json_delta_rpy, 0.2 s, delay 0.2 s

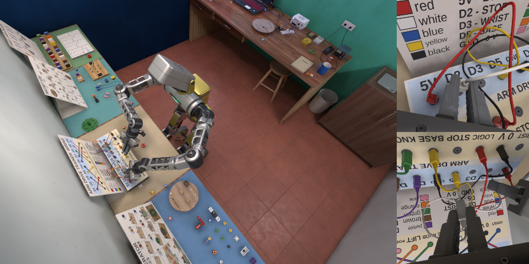R 544 52 165, 68 21 -70, -25 97 4, 11. L 614 149 89, 58 -36 -73, -53 -85 0, 11. Base. Camera 529 603 1245, -35 -31 -88, -76 65 8

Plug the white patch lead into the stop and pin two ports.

{"right": {"position": {"x": 0.5, "y": 0.6, "z": -15.5}, "rotation": {"roll": -0.3, "pitch": 0.1, "yaw": -0.5}, "grip": 0.00}, "left": {"grip": 0.00}}
